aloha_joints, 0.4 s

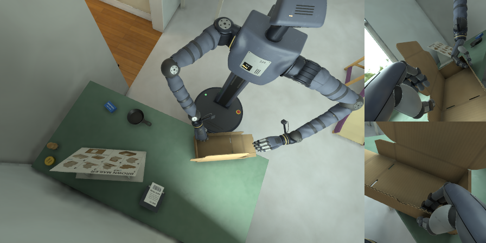R joints 88 24 -136 95 29 -7 98, 469 -19 828, -29 29 -91, 81 59 -7, 3, tips 15 35 125, 21 55 125, 4 52 126, -13 52 121, -28 53 110. L joints -40 73 -3 114 10 27 38, 388 267 926, 45 -50 -74, -50 54 -67, 26, tips 15 -26 124, 21 -68 125, 4 -67 125, -12 -68 122, -28 -70 109. Torso joints 755. Base. Camera 791 -95 1981, -27 -9 -96, -49 87 5
[-0.691, 1.267, -0.048, 1.998, 0.178, 0.468, 0.669, 0.28, 0.015, -0.026, 0.124, 0.021, -0.068, 0.125, 0.004, -0.067, 0.125, -0.012, -0.068, 0.122, -0.028, -0.070, 0.109, 1.531, 0.427, -2.373, 1.660, 0.502, -0.117, 1.719, 0.04, 0.015, 0.035, 0.125, 0.021, 0.055, 0.125, 0.004, 0.052, 0.126, -0.013, 0.052, 0.121, -0.028, 0.053, 0.110, 0.755, 0.000, 0.000, 0.000]

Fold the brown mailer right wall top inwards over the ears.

[-0.690, 1.267, -0.049, 1.998, 0.178, 0.468, 0.669, 0.27, 0.015, -0.026, 0.124, 0.021, -0.068, 0.126, 0.004, -0.067, 0.125, -0.012, -0.068, 0.122, -0.028, -0.070, 0.109, 1.522, 0.427, -2.368, 1.655, 0.500, -0.118, 1.717, 0.00, 0.017, 0.058, 0.115, 0.020, 0.043, 0.120, 0.005, 0.045, 0.122, -0.012, 0.050, 0.120, -0.028, 0.053, 0.110, 0.755, 0.000, 0.000, 0.000]
